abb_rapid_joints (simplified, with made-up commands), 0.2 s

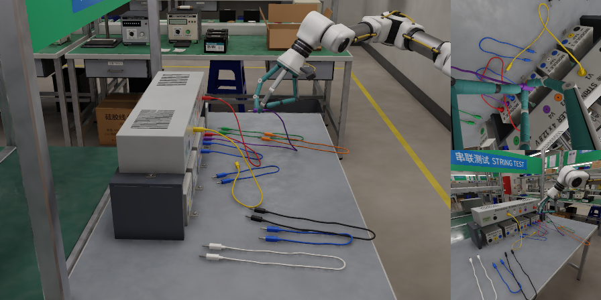R joints 125 65 -106 120 79 -64 43, 694 -266 980, 55 16 -82, 79 22 57, 12, tips 0 -16 168, 10 2 196, -10 3 197. Torso joints 223. Base. Camera 736 1152 1460, 4 -92 -40, -100 -4 0
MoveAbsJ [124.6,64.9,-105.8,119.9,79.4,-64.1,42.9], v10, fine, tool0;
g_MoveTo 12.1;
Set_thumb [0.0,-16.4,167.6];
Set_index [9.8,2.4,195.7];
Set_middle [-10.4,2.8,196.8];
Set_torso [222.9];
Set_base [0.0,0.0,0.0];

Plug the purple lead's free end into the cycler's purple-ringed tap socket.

MoveAbsJ [124.2,57.6,-106.4,109.9,76.5,-67.2,52.2], v300, fine, tool0;
g_MoveTo 0.0;
Set_thumb [0.0,-16.2,167.8];
Set_index [-0.2,1.4,192.6];
Set_middle [0.6,-0.1,192.9];
Set_base [0.1,0.0,0.0];
